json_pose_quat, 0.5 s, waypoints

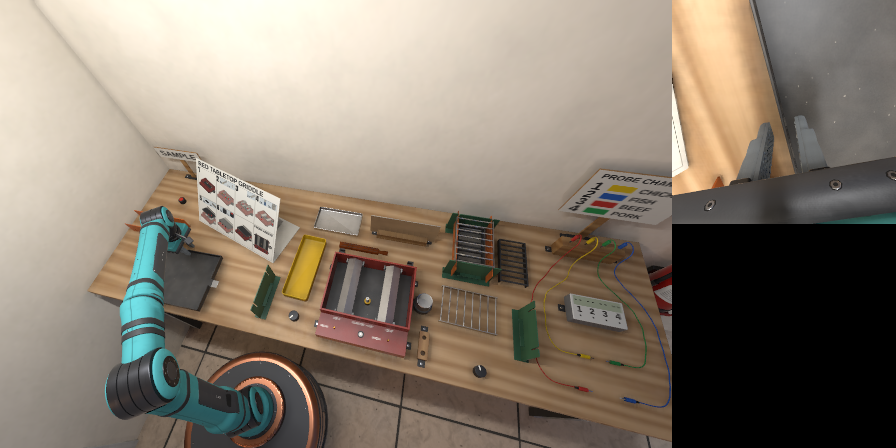R 515 405 898, 0 -1 -100, -99 -15 0, 24. Base. Camera 240 -417 1957, 46 24 -86, 35 -94 -7
{"arm": {"position": [0.515, 0.405, 0.898], "rotation": [0.003, 0.757, -0.654, 0.002], "gripper": 0.024}, "base": [0.000, 0.000, 0.000]}

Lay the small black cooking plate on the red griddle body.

{"arm": {"position": [0.513, 0.419, 0.883], "rotation": [0.000, 0.757, -0.654, 0.000]}}
